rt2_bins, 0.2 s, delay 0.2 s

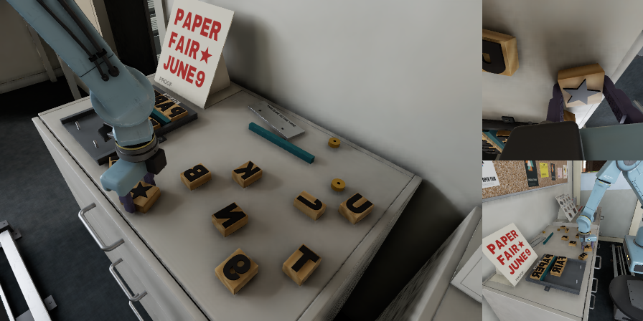R 456 127 16, 0 1 -100, -92 -38 0, 50. Base. Camera 305 -266 434, 53 52 -67, 71 -70 2

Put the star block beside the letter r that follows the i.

0 128 128 130 128 128 128 103 128 128 128
